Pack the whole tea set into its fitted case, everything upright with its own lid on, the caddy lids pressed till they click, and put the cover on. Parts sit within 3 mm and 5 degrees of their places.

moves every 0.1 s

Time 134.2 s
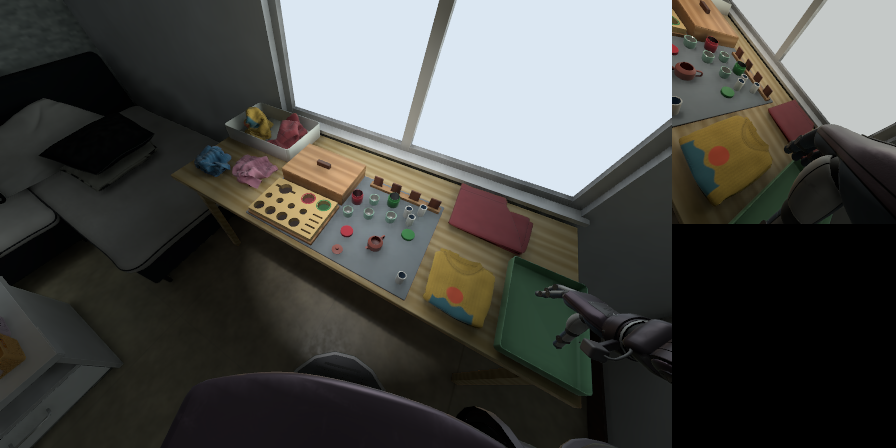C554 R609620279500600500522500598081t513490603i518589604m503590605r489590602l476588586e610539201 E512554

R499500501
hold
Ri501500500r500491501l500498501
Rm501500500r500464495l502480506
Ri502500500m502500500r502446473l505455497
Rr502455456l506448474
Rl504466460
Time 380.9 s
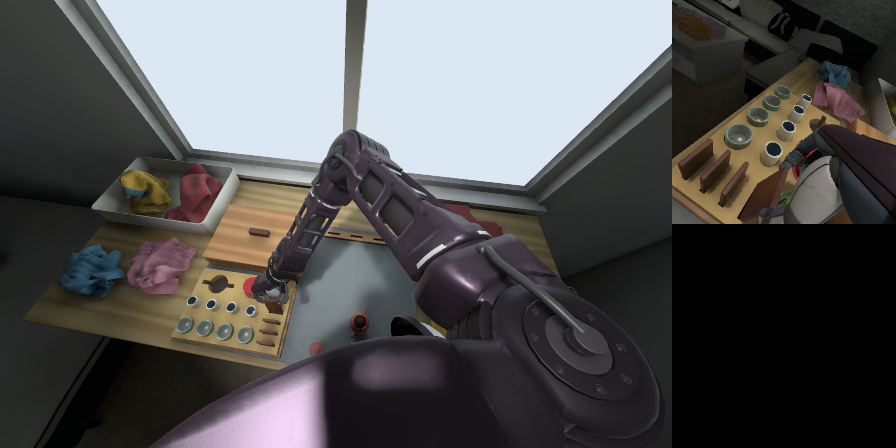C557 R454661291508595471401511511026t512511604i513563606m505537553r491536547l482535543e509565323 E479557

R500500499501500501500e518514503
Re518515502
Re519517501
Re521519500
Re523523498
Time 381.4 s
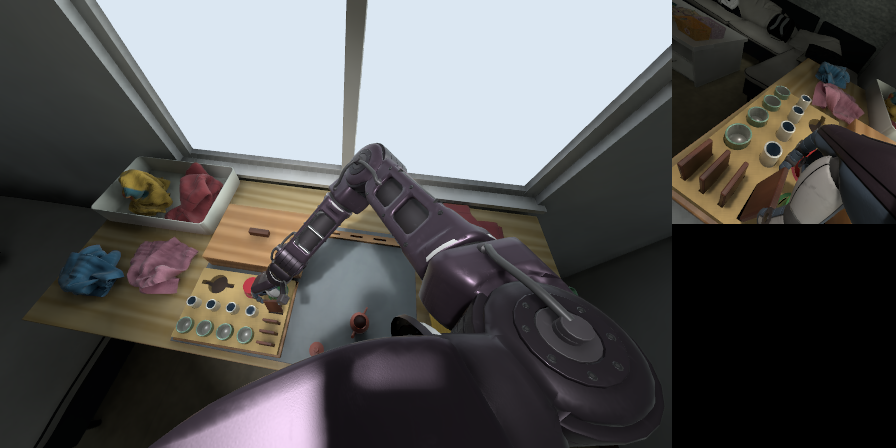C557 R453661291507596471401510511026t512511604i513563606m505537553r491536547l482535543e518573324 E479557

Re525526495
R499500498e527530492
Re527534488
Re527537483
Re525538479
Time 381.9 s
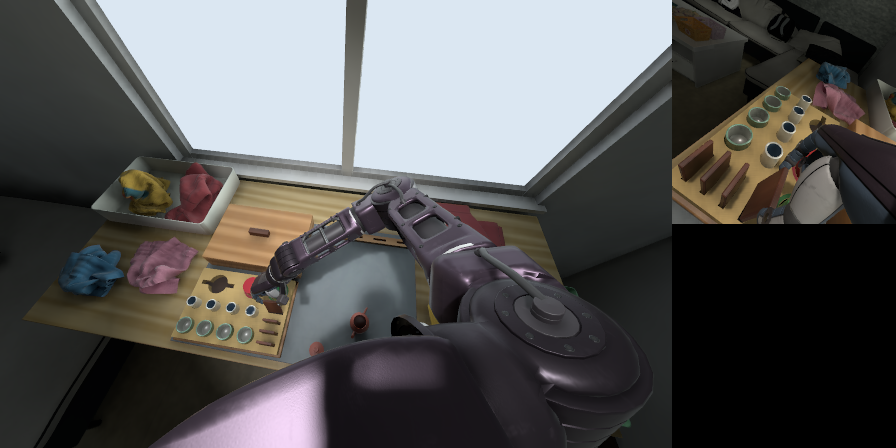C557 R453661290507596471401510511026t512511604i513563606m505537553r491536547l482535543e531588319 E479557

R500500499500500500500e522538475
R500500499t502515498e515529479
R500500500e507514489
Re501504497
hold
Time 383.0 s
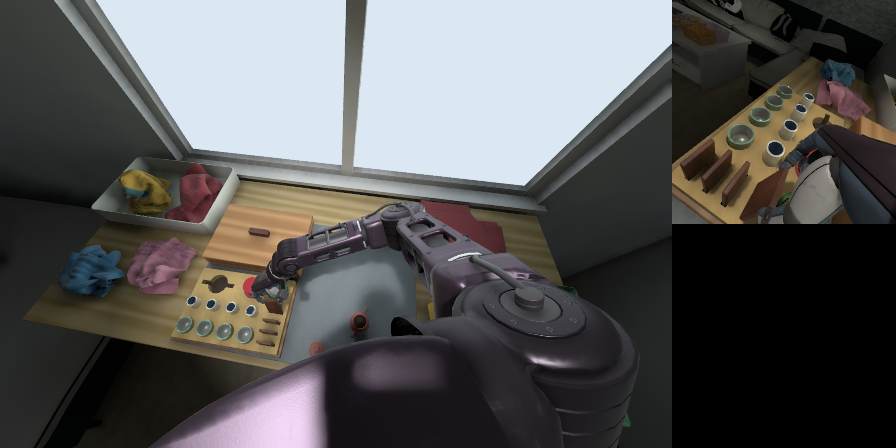C557 R453662291509593465401513509026t513511604i513563606m505537553r491536547l482535543e535598313 E479557

R497505505489499498500
R497505505489499498500
R497505504490498498500
R498505503492499498500
R498505503495499499500
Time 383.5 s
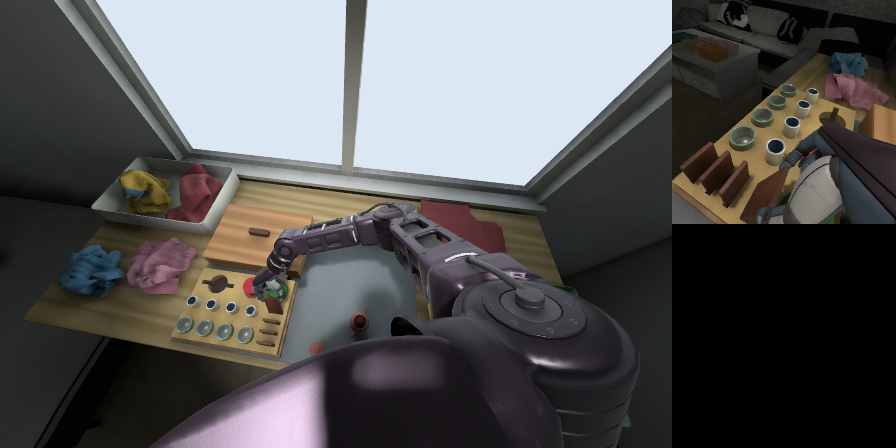C557 R452665293513585449402517504026t513511604i513563606m505537553r491536547l482535543e531598312 E479557

R498505502
R499504501499500500500
R500504501
R500504503
R499502501504500499500
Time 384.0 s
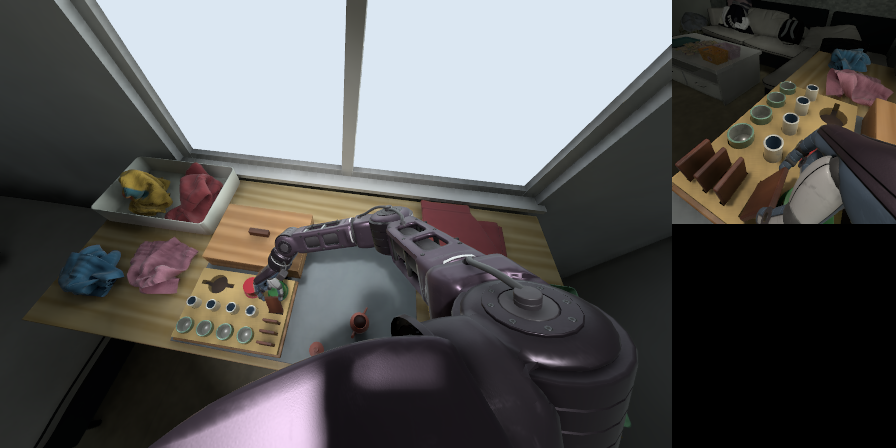C557 R452667295513584447402517503026t513511604i513563606m505537553r491536547l482535543e530600311 E479557

R499500497510500498500
R499498494513500498500
R499498493513500498500
R498498492513500498500
R497498491513500498500e496495503
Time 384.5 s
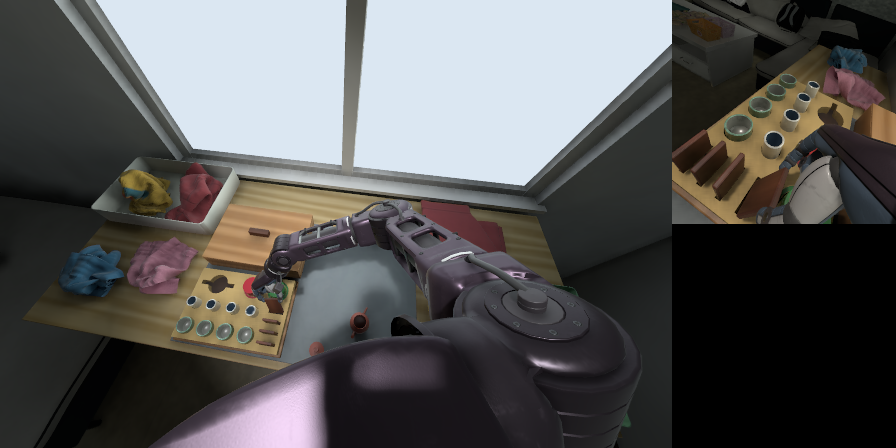C557 R452667293516592464402520507026t513511604i513563606m505537553r491536547l482535543e529597313 E479557

R497498491512500498500
R498499491512500498500
R498499492512500498500
R498500492512500499500
R497500492511500499500
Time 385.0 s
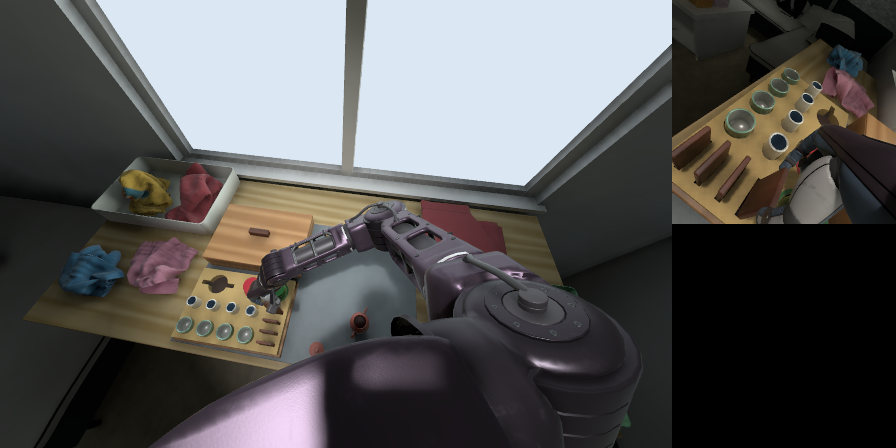C557 R451666290519597483403521511026t513511604i513563606m505537553r491536547l482535543e527598312 E479557

R496500493510500500500
R497501493509500502500
R501502494506500506500
R504503496504500508500
R505503498503500508500
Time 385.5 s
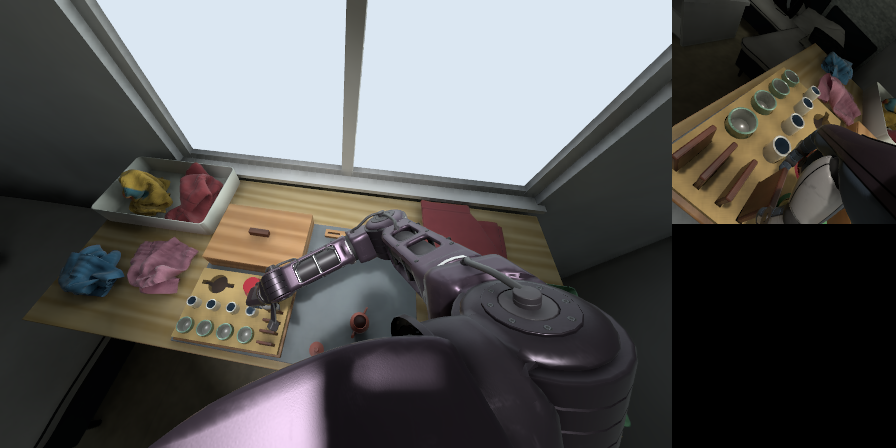C557 R451667288513599496402513514026t513511604i513563606m505537553r491536547l482535543e529601309 E479557

R504504499502500508500
R504505498501500508500
R503506499501500506500
R503506499501500505500
R501506500
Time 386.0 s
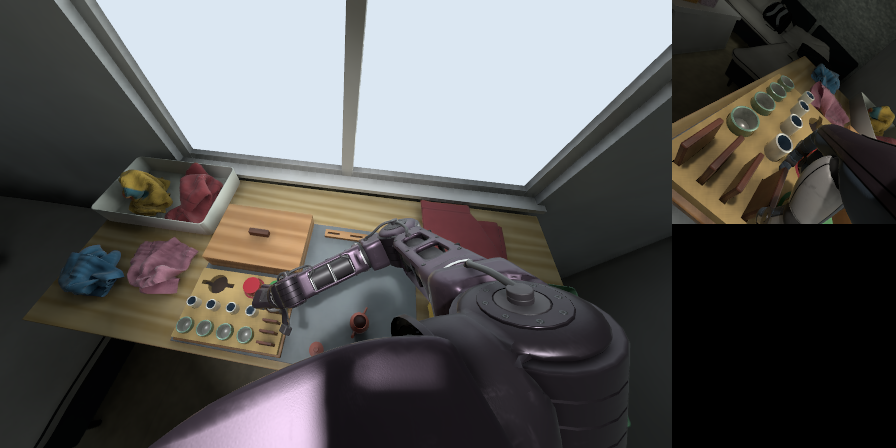C557 R453669288501600498401502514026t513511604i513563606m505537553r491536547l482535543e536605306 E479557

R500506499500500502500
R499504499
hold
hold
Rt500509499i500491498
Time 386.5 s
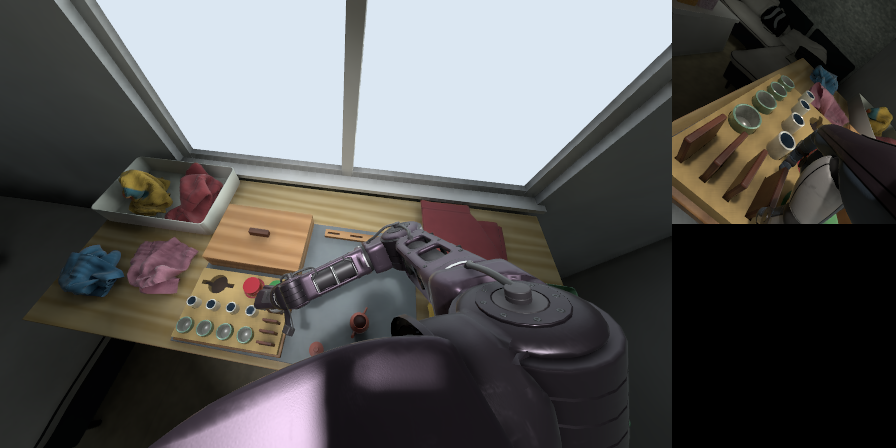C557 R453671288500600498401500514026t513511604i513563606m505537553r491536547l482535543e537606306 E479557

Rt500502500i500498500
Rt500498500i500502500
Rt500497500i501504500
Rt500494500i500509500m500500501r500500501l500500501
R499499499t500487500i500515500m500499505l500500502
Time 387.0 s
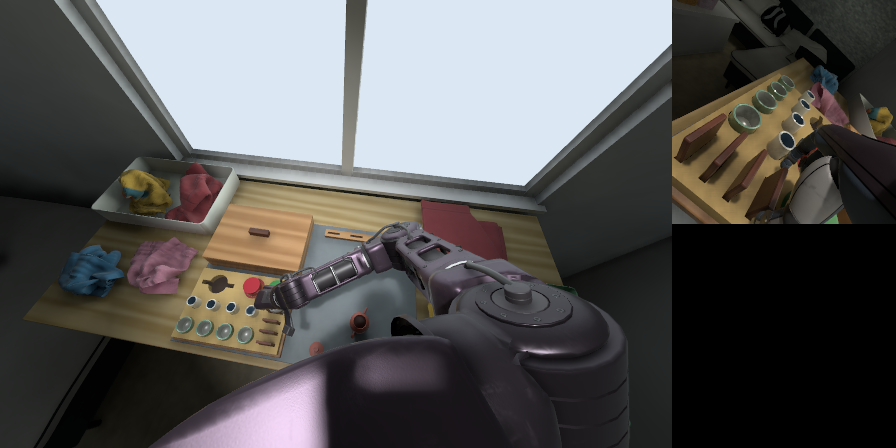C557 R453671287500600498401500514035t513506605i513569606m505537554r491536548l482535543e537606305 E479557

R499495499501500499500t500491500i500512500m500500505r500499505l500499502
R500491499t500496500m500500505r500500504l501498505
R499485499m500500505r500499502
R500481500501500500500r500500502l500500503
R499482500l500500502
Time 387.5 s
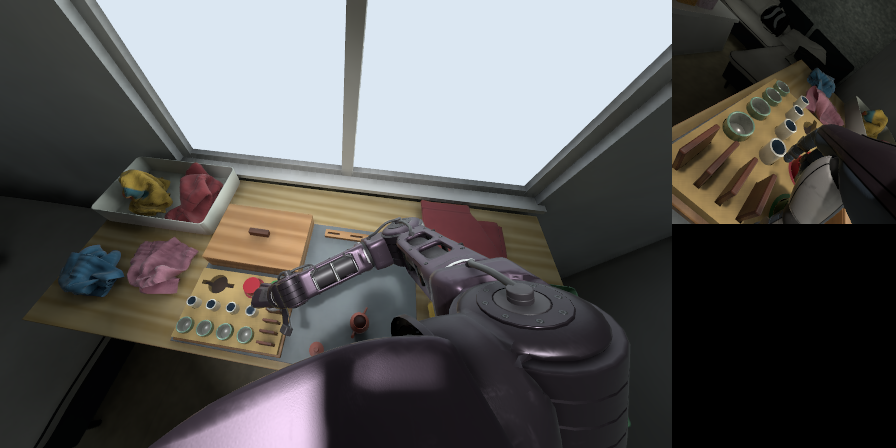C557 R453665287500600500401500514045t513500605i513579606m505537561r491535552l482533548e537604307 E479557

R500487500m500500501
Rm500500501r500500502
hold
R499500499
hold
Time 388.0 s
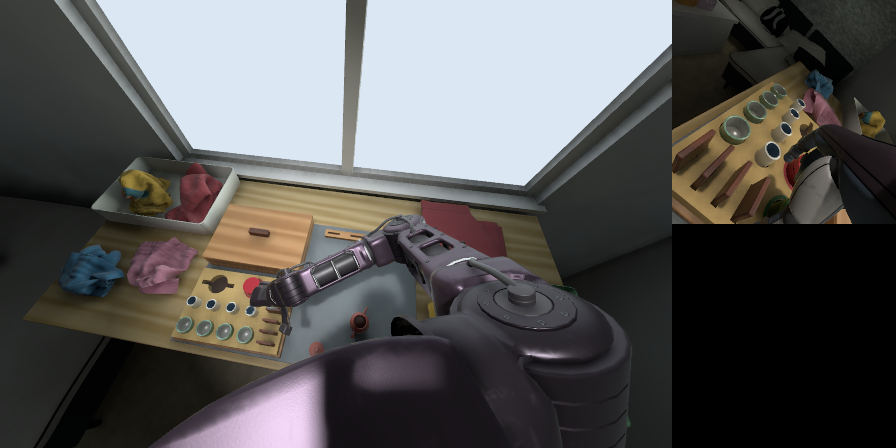C557 R453662288500600500401500514045t513500605i513579606m505537562r491535554l482533550e538603308 E479557

Rr500499501
hold
hold
Rt499499500i501501500m500500503
Rt500496500i503505500m499504519
Rt500492499i505508499m499524537
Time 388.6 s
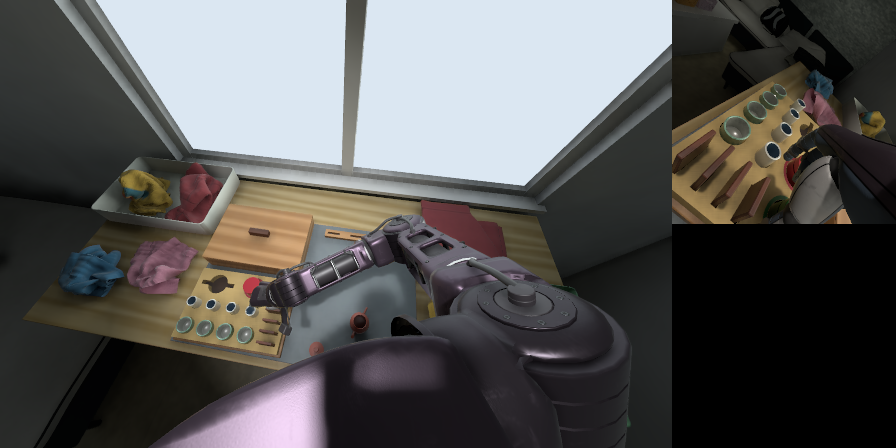C557 R453662287500600500401500514050t513498605i515582606m505537574r491534555l482533550e537603308 E479557

Rt500491499i505508499m500544538
Ri504506499m501545524
Rm501533507
Rm501516500
hold
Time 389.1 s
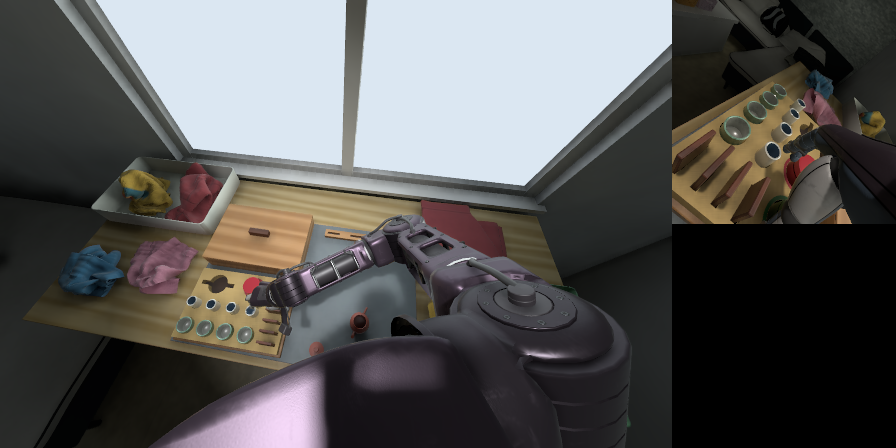C557 R453662287500600500401500514081t513490603i519588605m505588605r491534555l482533550e537603308 E479557

hold
Rm500501500
B501507504
B502519512
B503532520
B504543527
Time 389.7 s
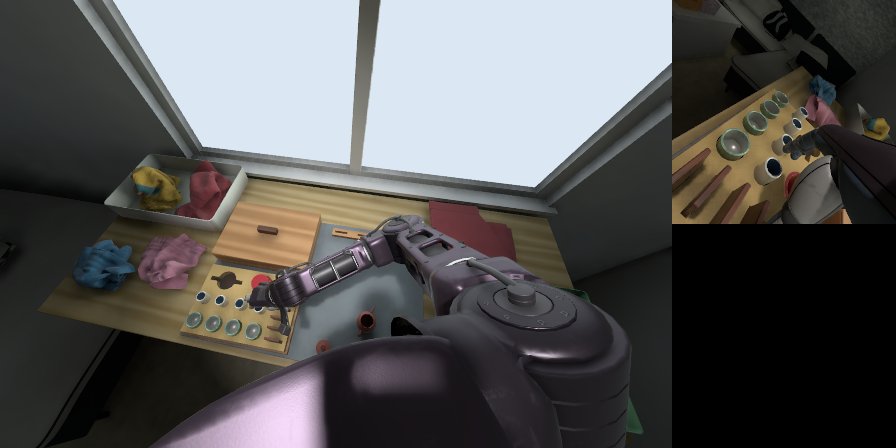C557 R452662287500600500401500514081t513490603i519588605m505589605r491534555l482533550e535603307 E479557

B505552532
B505558536
B505561539
B505561539
B506559537
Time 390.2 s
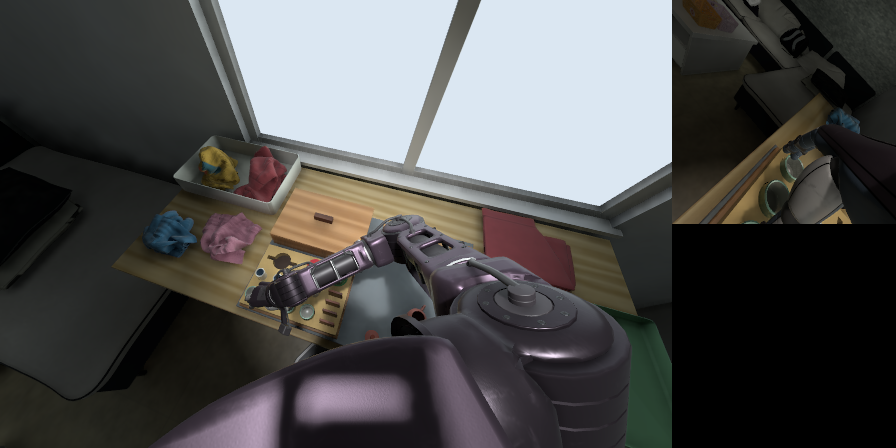C557 R453662287500600500401500514081t513490603i519588605m505589605r491534555l482533550e537603308 E479557

B505553533
B504544528
B503534522
B502522514
B501510506
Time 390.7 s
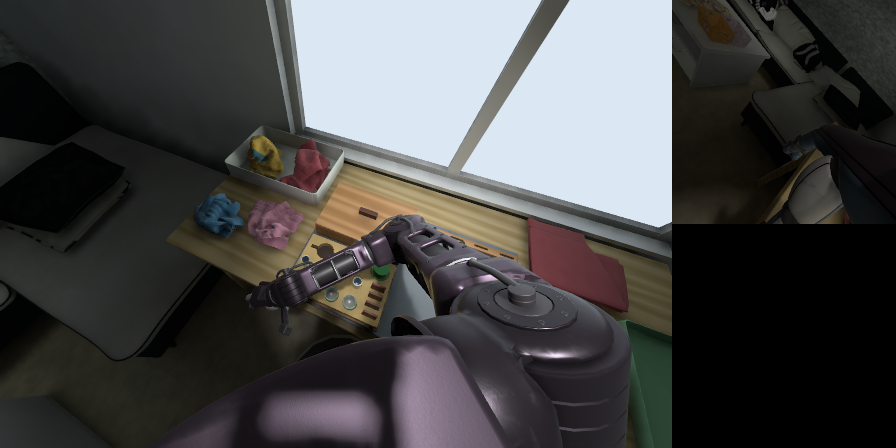C557 R454662288501600500401501514081t513490603i519588605m505589605r491534555l482533550e539603308 E479557

hold
hold
hold
hold
hold
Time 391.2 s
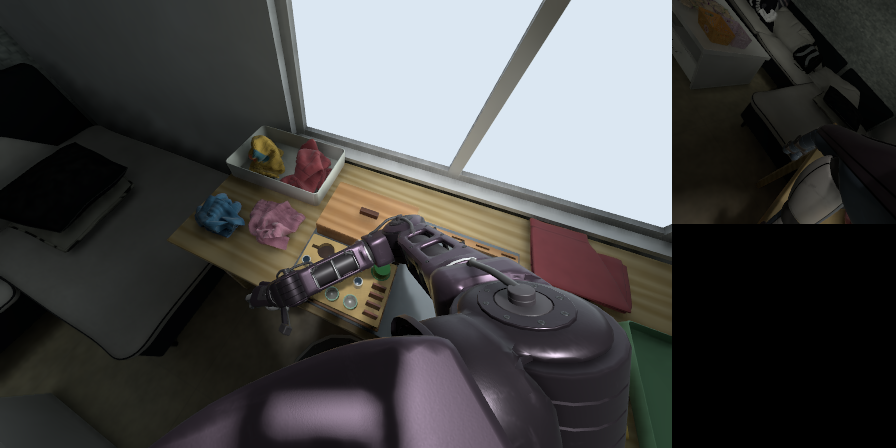C557 R453662287500600500401500514081t513490603i519588605m505589605r491534555l482533550e537603308 E479557

R505498499500502500500t500507501i501495501m500495500
R514496499500504500500
R528495498500508500500i500496500m500495500
R540495497500511500500i500500499m500496500
R551497497500514500500i500502498
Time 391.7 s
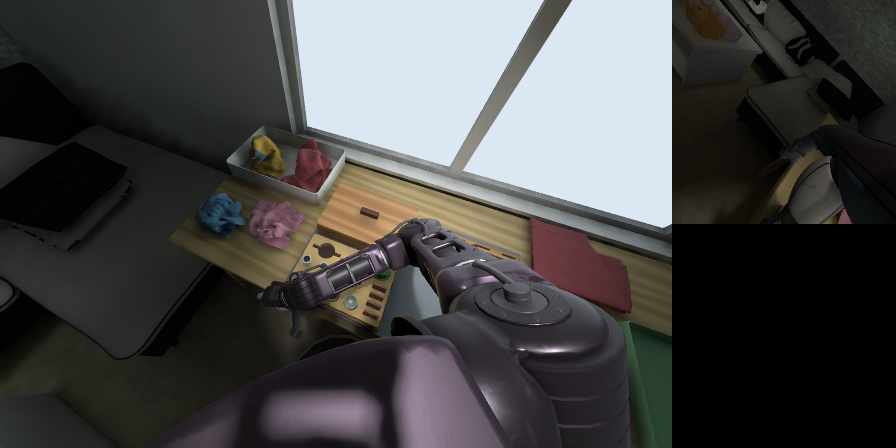C557 R463661287500600500403500524072t513497604i520580607m505584605r491534555l482533550e548604306 E479557

R556498497500516500500i500503498e555498482
R558500496500517500500i500503498e556494479
R559501496500517500500i500503498e555490477
R559502496500517499500t500504501i500507498m500498500e554486475
R559502497500517499500t500509501i500504499m500496500r500500499l500500499e551481475
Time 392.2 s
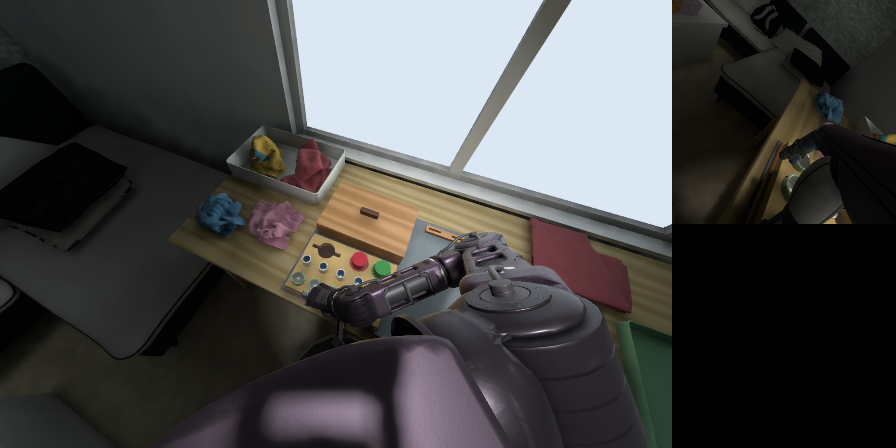C557 R492660285500600500413500550071t513497604i519579607m505582605r491534555l482533550e575601295 E479557

R558502497501516500500t500499500i501503498m499500500r501500500l500500501e547476475
R558503496501516500500i501501499m500501500e543472476
R558503496500516500500t500495499i501502498r500500501
R558504497500517499500i500503498
R558504497500517499500i500503498
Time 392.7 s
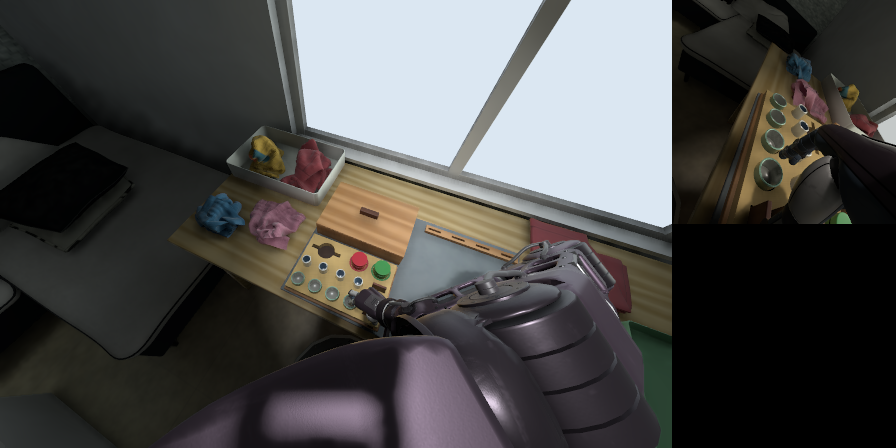C557 R521662284500600500431500572070t513497604i520579607m505581605r492534556l482533551e595587283 E479557

R558504497500517500500i500504498
R558504497500517500500i500499499
R559505497500517500500i500503498
R558505497500516499500i500499499
R558506497500516500500i501505498
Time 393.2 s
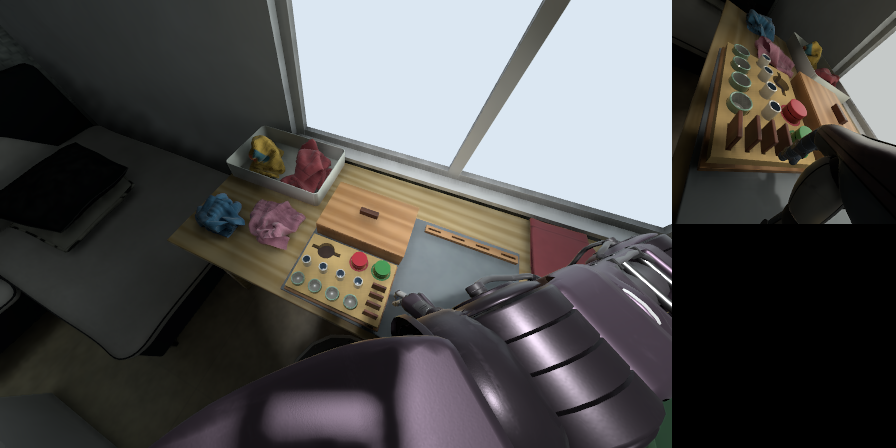C557 R550664282500600500454500589070t513497604i519577608m505581605r492534556l482533551e605571278 E479557

R558506498500517500500i500501499
R558507498500517500500i501506498
R558507497500517499500i500505498
R557509497500517499500i501506498
R552511498500516500500i500504498
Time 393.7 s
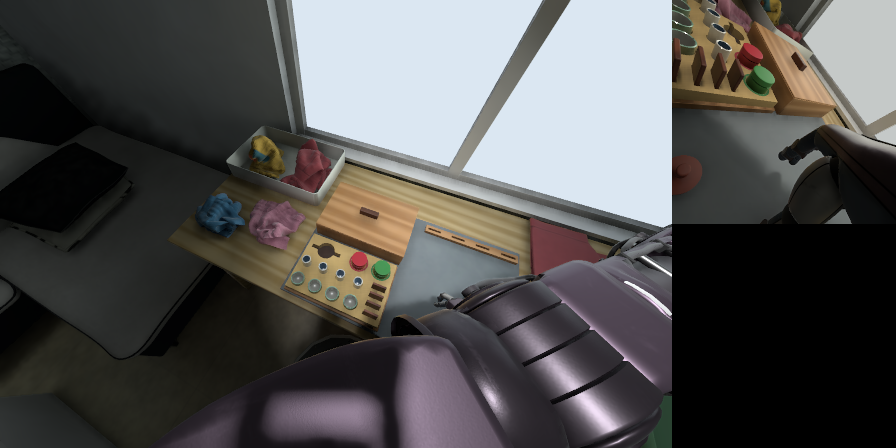C557 R579668280500600500481500598070t513497604i519578607m505581605r492534556l482533551e607564276 E479557

R544513498500513500500i500504498
R528515498499509499500i500501499
R513514499i501504498
R503509500i500501499
Ri501505498
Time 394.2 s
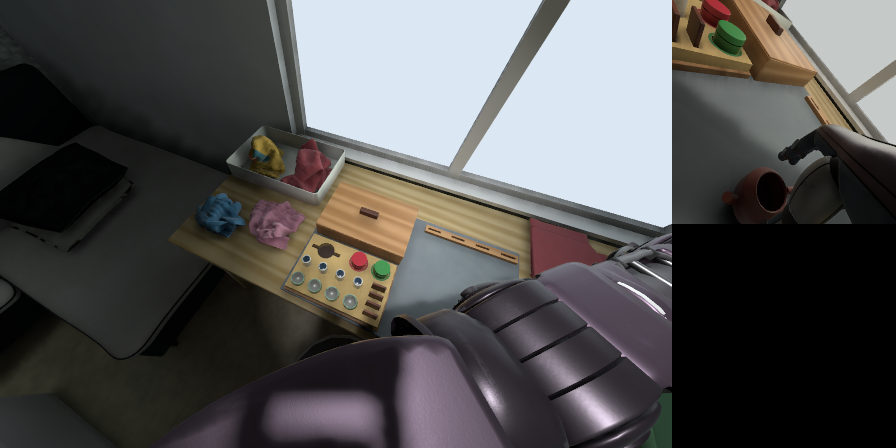C557 R592674279500600499494501600069t513497604i520577608m505581605r492534556l482533551e607568275 E479557

R499500501500500500500i500501499
Ri500506498
Ri500505498
R498500500i501506498
R499501500i501504498
R500502500501500500500i501504498
R501504500i500501499
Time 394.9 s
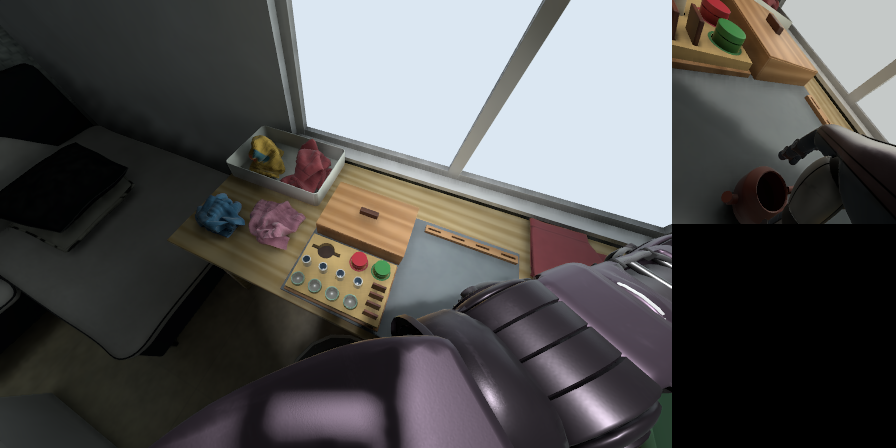C557 R592675280500600500494500600070t513497604i520578607m505581605r492534556l482533551e607568274 E479557

R501505500i500504498
R500506501i500501499
R499506501i500505498e498506501
R498506500i500501499e497507503
R499505501i500506498e498506501
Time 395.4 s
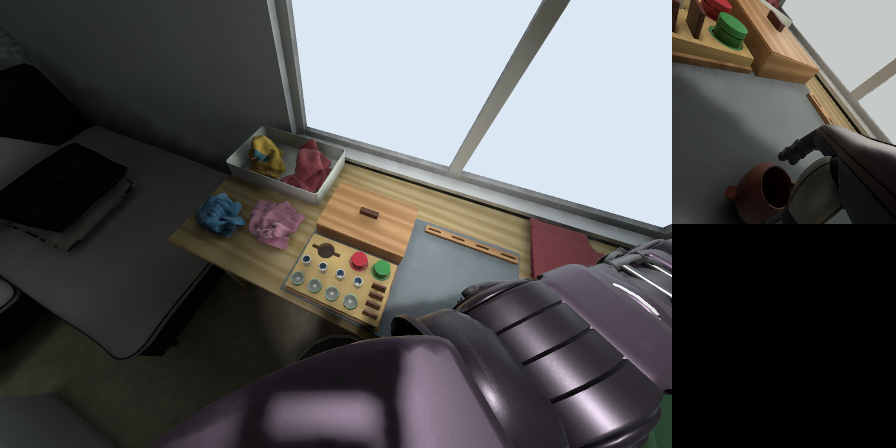C557 R593678280500600500494500600069t513497604i519577608m505581605r492534556l482533551e606571274 E479557

R499505501i501505498
R499506500i501506498
R499506500i501504498
R499505500i500501499
R499503500i500504498
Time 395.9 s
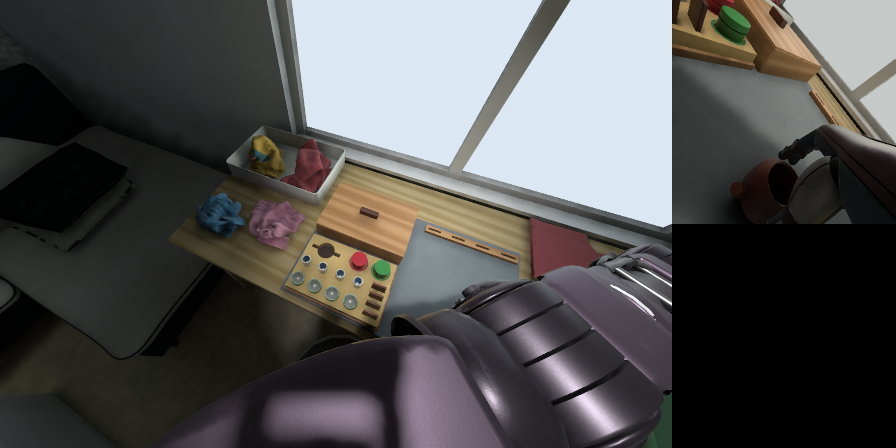C557 R593680280500600500494500600070t513497604i520577607m505581605r492534556l482533551e605574274 E479557

Ri500501499
Ri500505498
Ri500501499
Ri500506498
Ri501505498
Ri501506498
R499499501i501504498
Ri500501499
Ri500504498
Ri500501499
Ri500505498
Rt500504500i500507498m500498500
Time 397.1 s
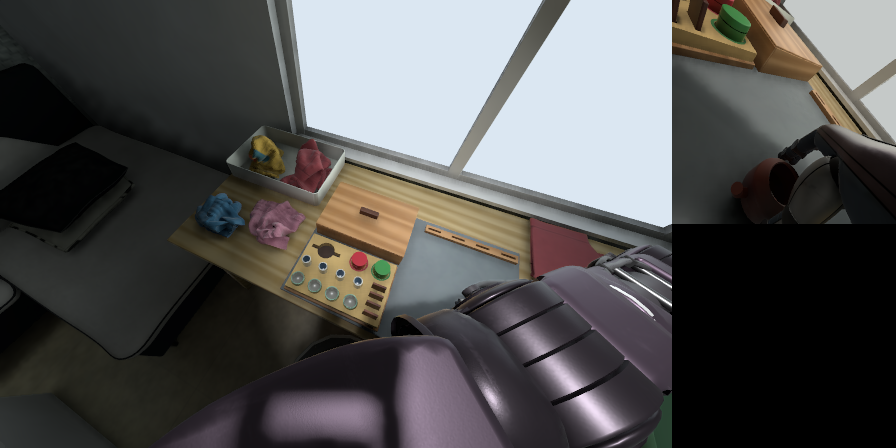C557 R593681280500600500494500600069t513497604i520576608m505581605r492534556l482533551e605574274 E479557

Rt500506500i500506498m500495500
Rt500506500i500505498
Rt500506500i501504498m500495500
Rt500506500i501504498m500495500
Rt500506500i501504498m500495500
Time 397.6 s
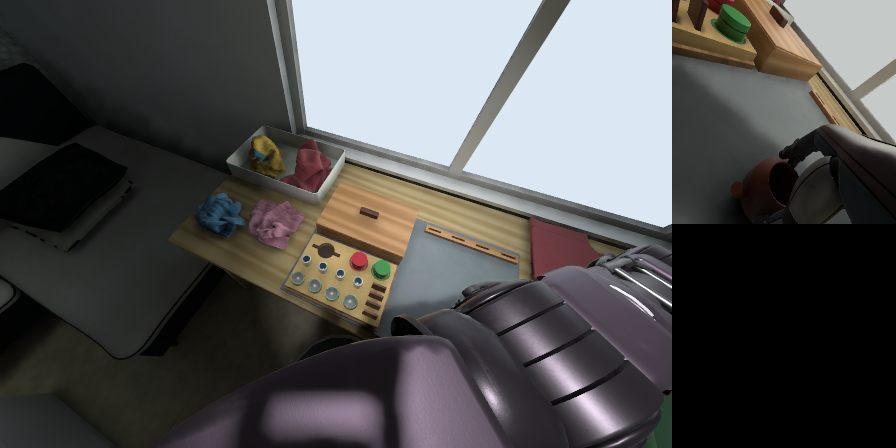C557 R593681280500600500494500600059t513505604i520579607m505575605r492534556l482533551e605574274 E479557

Rt500505500i500508498m500495500
Rt499500500m500498500
Rt500505500i500504499m500498500r500500499l501500499
Rt500511500i500497501m500495500r500500498l501500498
Rt501517499i500493502m500493499r500500497
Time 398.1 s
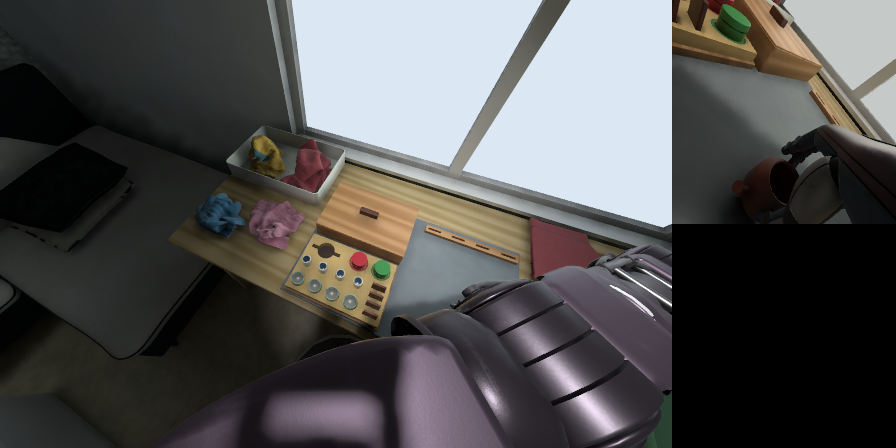C557 R593681280500600500494500600058t513508604i520585606m505573605r492534555l482533550e605574274 E479557

R498495501500499499500t501515499m500492499l501500498
R496489502499498499500m500490498r500500498l501500498
R488484506499494500500i500498500m500488498r500500498
R478483511500489500500t499511498r500500498l500500498
R470483517500485500500t499512498r500500498l500500498
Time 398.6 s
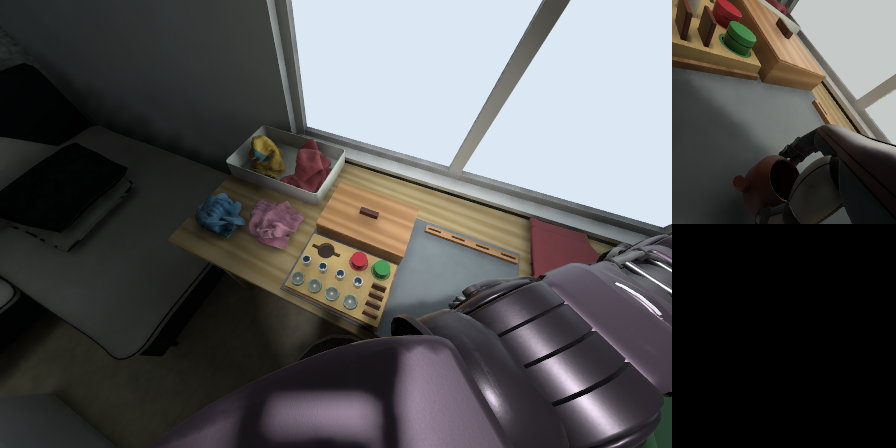C557 R589676282501600500486500599052t514511605i520578607m505574605r492534552l483533547e606569276 E479557

R465484520500482500500
R462485521500480500500r500500498l500500498
R462486521500479500500
R461486522500479500500
R461486521500479501500r500501498l500501499
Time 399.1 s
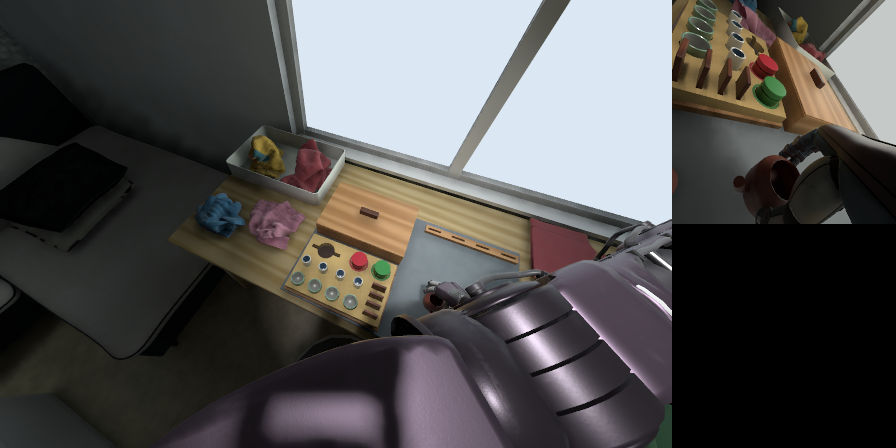C557 R571668292501600500454501589053t513511604i520578607m505574605r492533549l482533544e606563279 E479557

R461486522500479501500
R462486522500480500500
R462486522500480500500
R461486521500479500500
R461487521500479500500
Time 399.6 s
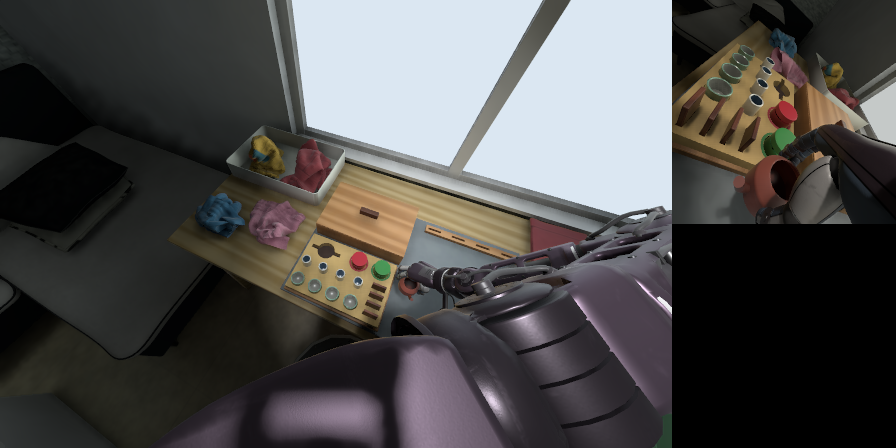C557 R553662303501600500426501567053t513511604i520578607m505574605r492534548l482534544e606562282 E479557

R461488521500479500500
R460492521500479500500
R460496521500479501500
R460499522500479501500r500501499l500501499e476507537
R461500522501479500500e468500546
